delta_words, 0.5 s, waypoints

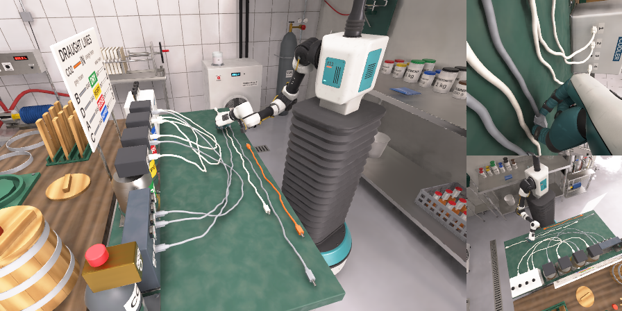R -76 631 1233, -16 72 68, -97 0 -22, 5, tips 15 31 124, 16 59 125, 6 44 68, -10 40 60, -21 39 54. Base. Camera 1444, 0 56 83, 100 1 0

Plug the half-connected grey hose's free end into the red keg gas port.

R left 2 up 27 near 4 ccw 1 close 5t502516495i503486495m500501495r499502497l500502497
